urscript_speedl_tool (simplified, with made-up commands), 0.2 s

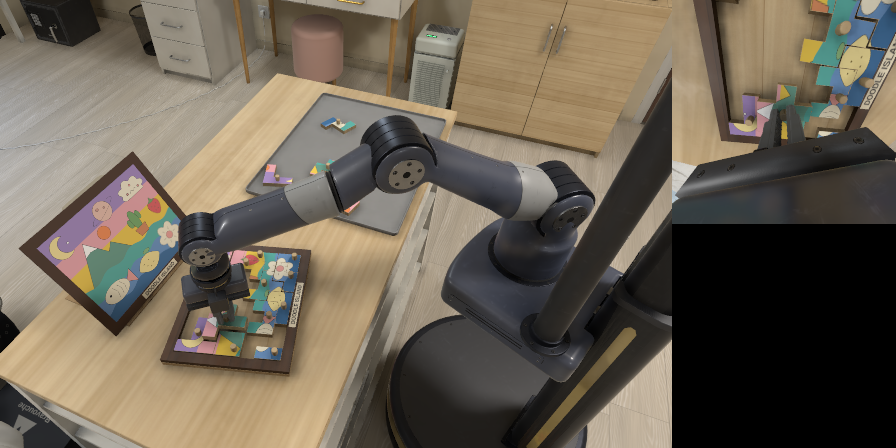R -218 787 504, 0 100 0, 95 0 30, 11. Base. Camera 1645, 0 72 69, 100 0 0

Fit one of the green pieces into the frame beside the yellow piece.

speedl(in_tool([0.003, 0.001, 0.021, 0.00, 0.00, 0.00]), a=5)
rq_move(254)
set_base([0.000, 0.000, 0.00])
